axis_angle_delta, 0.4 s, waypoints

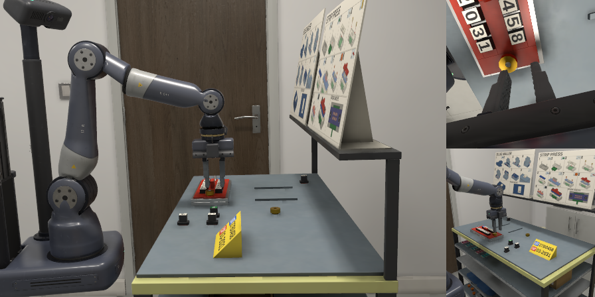R 452 -45 72, 0 0 -100, 99 -13 0, 30. Base. Camera 351 -1225 342, 11 98 -15, 99 -11 -4

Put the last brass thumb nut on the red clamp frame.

position: 11.3 -9.0 0.1; rotation: 0.00 -0.02 -1.00 13.7
